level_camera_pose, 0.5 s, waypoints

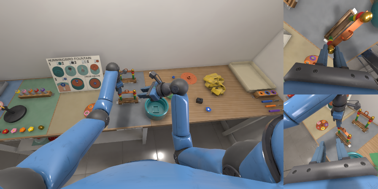R 1 541 378, -70 64 32, 41 0 91, 33. L -172 724 526, 1 100 0, 64 -1 -77, 21. Base. Camera 891, 0 83 56, 100 0 0
R500635345430564532541500591033 L457681382501600500564499423021 B500500500

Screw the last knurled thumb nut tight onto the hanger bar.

L457683382500600500556500417000
